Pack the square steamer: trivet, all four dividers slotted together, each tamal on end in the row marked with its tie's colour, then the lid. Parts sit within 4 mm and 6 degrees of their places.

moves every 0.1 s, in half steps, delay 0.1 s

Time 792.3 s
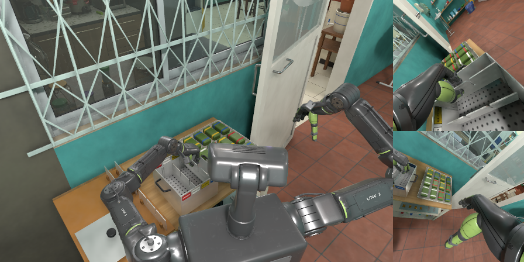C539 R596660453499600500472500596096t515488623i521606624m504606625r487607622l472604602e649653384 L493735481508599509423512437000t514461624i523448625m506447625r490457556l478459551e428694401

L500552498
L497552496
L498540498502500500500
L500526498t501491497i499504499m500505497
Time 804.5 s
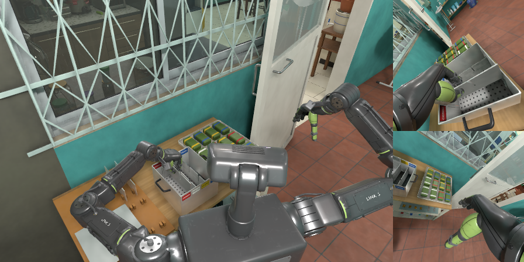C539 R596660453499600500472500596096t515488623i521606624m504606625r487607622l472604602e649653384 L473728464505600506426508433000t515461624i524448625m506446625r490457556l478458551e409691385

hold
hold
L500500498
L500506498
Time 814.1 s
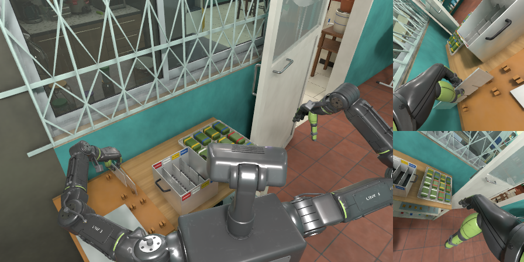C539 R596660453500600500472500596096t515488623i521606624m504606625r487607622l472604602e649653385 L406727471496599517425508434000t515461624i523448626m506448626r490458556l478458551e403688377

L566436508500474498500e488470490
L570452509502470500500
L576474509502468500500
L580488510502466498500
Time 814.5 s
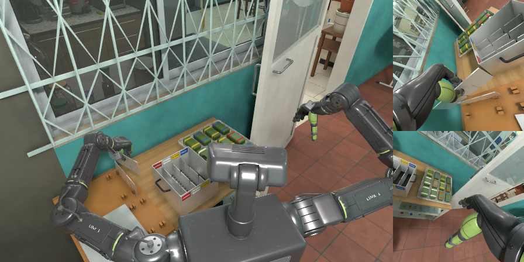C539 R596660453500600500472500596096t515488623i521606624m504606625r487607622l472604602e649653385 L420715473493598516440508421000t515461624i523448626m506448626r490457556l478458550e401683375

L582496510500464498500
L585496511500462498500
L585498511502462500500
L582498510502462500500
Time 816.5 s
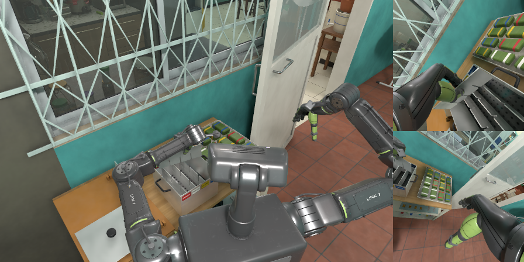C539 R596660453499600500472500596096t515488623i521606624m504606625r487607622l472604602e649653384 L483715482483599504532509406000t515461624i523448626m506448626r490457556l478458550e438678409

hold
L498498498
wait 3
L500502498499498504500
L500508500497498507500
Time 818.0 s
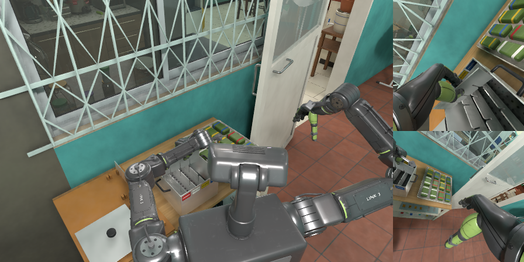C539 R596660453499600500472500596096t515488623i521606624m504606625r487607622l472604602e649653384 L482727483478597496552508415000t515461624i523448626m506448626r490457556l478458550e448683412

L496540499502488500500
L496540499
L500532498e508510501
L500522498
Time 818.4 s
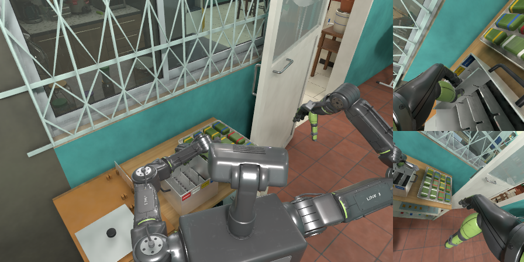C539 R596660453499600500472500596096t515488623i521606624m504606625r487607622l472604602e649653384 L482736484479597494561508421000t515461624i523448626m506448626r490457556l478458550e452688412

hold
L500502498
hold
hold
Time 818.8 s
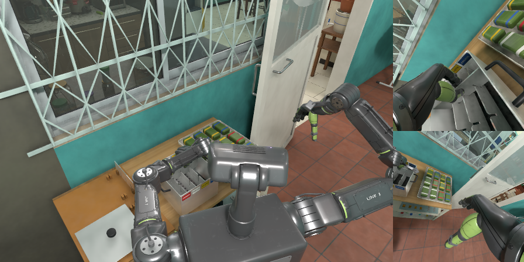C539 R596660453499600500472500596096t515488623i521606624m504606625r487607622l472604602e649653384 L482739484478597494560509421000t515461624i523448626m506448626r490457556l478458550e452689412

hold
hold
L499494496
hold
hold
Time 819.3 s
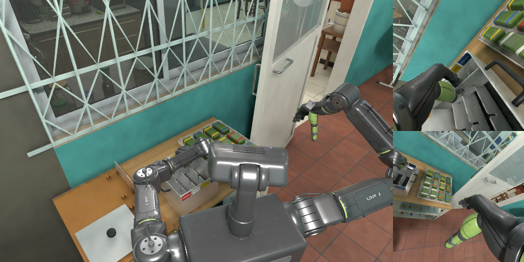C539 R596660453499600500472500596096t515488623i521606624m504606625r487607622l472604602e649653384 L482739484479597494560508421000t515461624i523448626m506448626r490457556l478458550e452689412

hold
L498502498498500500500
L498508498498502502500
L500514498
L500518498
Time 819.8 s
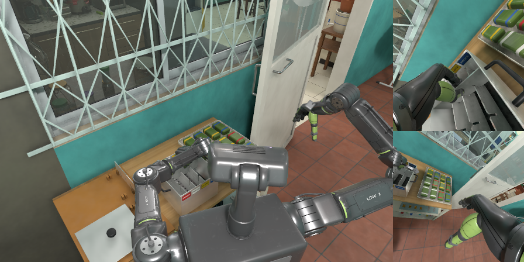C539 R596660453499600500472500596096t515488623i521606624m504606625r487607622l472604602e649653384 L482740484478597493560508420000t515461624i523448626m506448626r490457556l478458550e453689412

L498516498
L498510498
L500504498
L499500496
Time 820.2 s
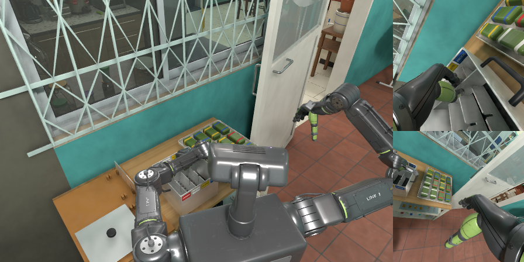C539 R596660453499600500472500596096t515488623i521606624m504606625r487607622l472604602e649653384 L482744484478597493560508420000t515461624i523448626m506448626r490457556l478458550e453691412

hold
hold
L498504498
L498514498
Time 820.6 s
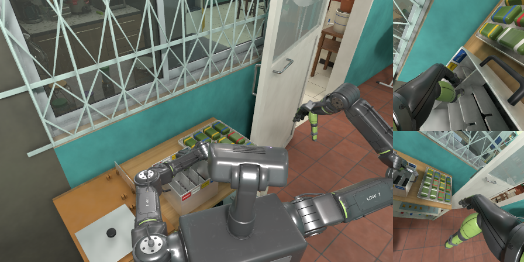C539 R596660453499600500472500596096t515488623i521606624m504606625r487607622l472604602e649653384 L482744484478597494560508420000t515461624i523448626m506448626r490457556l478458550e453691412

L500520498
L500520498
L500516498
L500510498
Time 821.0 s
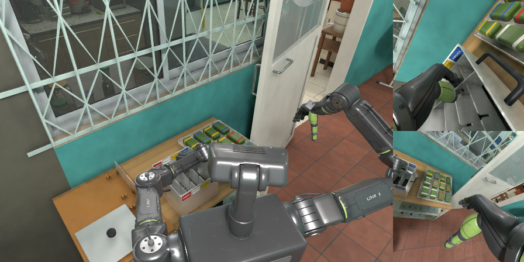C539 R596660453499600500472500596096t515488623i521606624m504606625r487607622l472604602e649653384 L482748484478597493560508420000t515461624i523448626m506448626r490457556l478458550e454694412

L500504498
hold
hold
Lt501493498i499503499m500503498
Lt500501500i500501500m500501500
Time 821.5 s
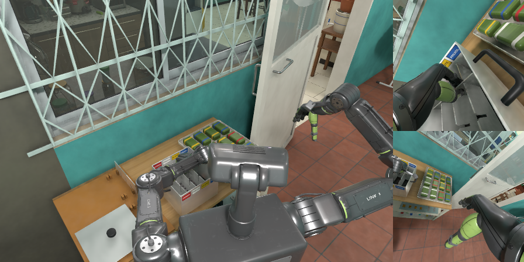C539 R596660453499600500472500596096t515488623i521606624m504606625r487607622l472604602e649653384 L482750484478597494560508420000t515461624i523448626m506448626r490457556l478458550e455694411

Lt500502500i500498500m500498500
Lt500504500i500494501m500496500
Lt500506499i500491500m500491499r500501502l500501501
Lt500505500i500493499m500493500r500504503l501502505
Lt500501500i500497499m500496500r500501505l500501504
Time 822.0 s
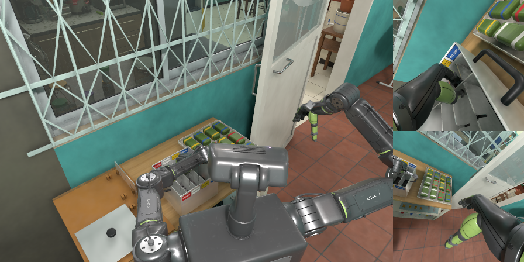C539 R596660453499600500472500596096t515488623i521606624m504606625r487607622l472604602e649653384 L482750484478597493560508420008t515466624i523442626m507443625r490457556l478458551e455695411

Lr500501504l501502504
L498494498r500499505l501501504
L498488498i500501500l501501504
L498474498r500499503
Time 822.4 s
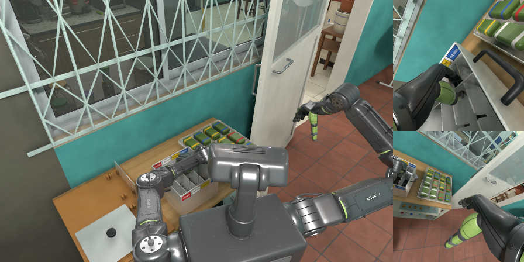C539 R596660453499600500472500596096t515488623i521606624m504606625r487607622l472604602e649653384 L482750484477597493560508420013t515467624i524439625m507439625r490459562l479461556e455694411

L500456498r500500502
L497438496l500500501
L495424497500502498500r500501501e487458506
L485422496500506498500t500503500i500497500m500497500r500501501e476456504
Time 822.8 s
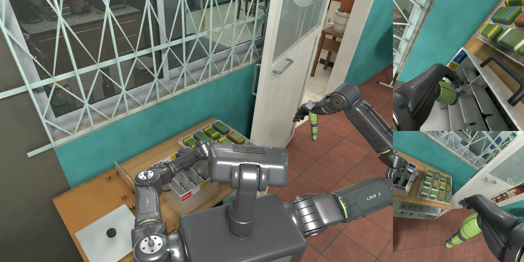C539 R596660453499600500472500596096t515488623i521606624m504606625r487607622l472604602e649653384 L482741484478597494559509420012t515467624i523440625m507439625r490459565l479461559e453691412

L473430496500514500500e461464496
L455450495498522500500e439472485
L438468493498530498500e421484474
L428484491499534496500e411498463
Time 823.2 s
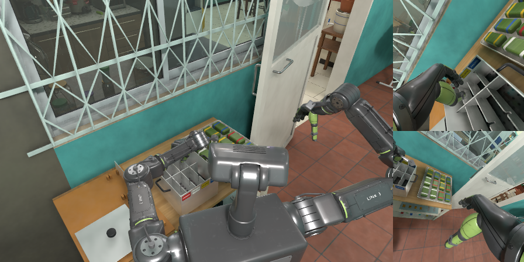C539 R596660453499600500472500596096t515488623i521606624m504606625r487607622l472604602e649653384 L476727484477597496551508414017t515469624i524437625m507437625r490460566l479461560e444682411

L426492491499538496500e412500457
L424500491500538498500e415498450
L424496491502538498500e421500445
L424496491500538498500
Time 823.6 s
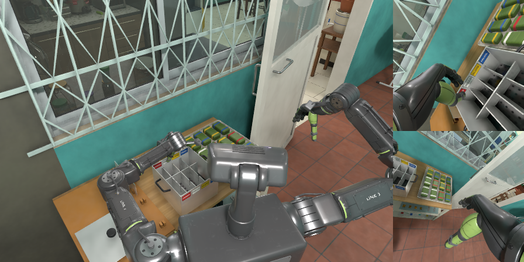C539 R596660453499600500472500596096t515488623i521606624m504606625r487607622l472604602e649653384 L461726482479598501526507404018t515470624i524437625m507436625r490460566l479461560e425682401

L424498491500538498500
L424498493500538498500
L422498492499538496500
L422498492500538498500
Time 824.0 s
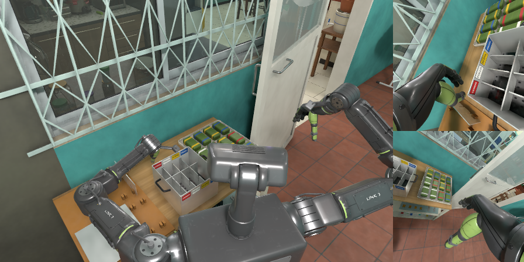C539 R596660453499600500472500596096t515488623i521606624m504606625r487607622l472604602e649653384 L445725481481598507498507400018t515470624i524437625m507436625r490460566l479461560e411682389

L422500492500538498500
L424498491500538498500
L422498492500538498500
L430506492502540498500
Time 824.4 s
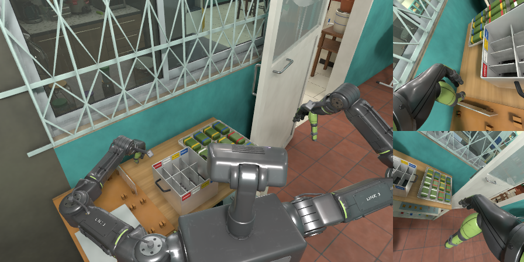C539 R596660453499600500472500596096t515488623i521606624m504606625r487607622l472604602e649653385 L428725480486598511470506405018t515470624i524437625m507436625r490460566l479461560e404683380

L442520493502540500500
L457536494500538500500
L471552496500538500500
L481562497500538500500
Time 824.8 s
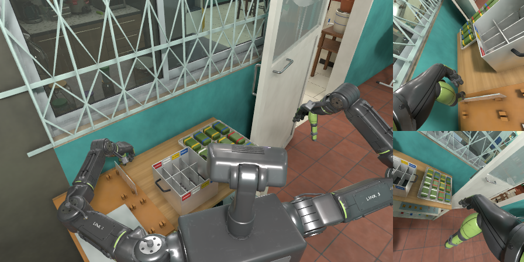C539 R596660453499600500472500596096t515488623i521606624m504606625r487607622l472604602e649653385 L416729479492598515444508417018t515470624i524437625m507436625r490460566l479461560e404686379

L487562496498536500500
L493550497498528500500
L495534497500520500500
L495518497500512500500
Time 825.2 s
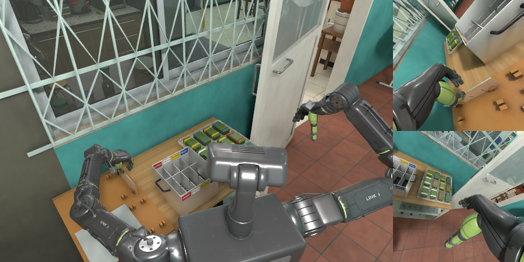C539 R596660453500600500472500596096t515488623i521606624m504606625r487607622l472604602e649653384 L413742479496599516425508434018t515470624i524437625m507436625r490460566l479461560e410693385

L498506498
hold
hold
hold
L500504498502500500500
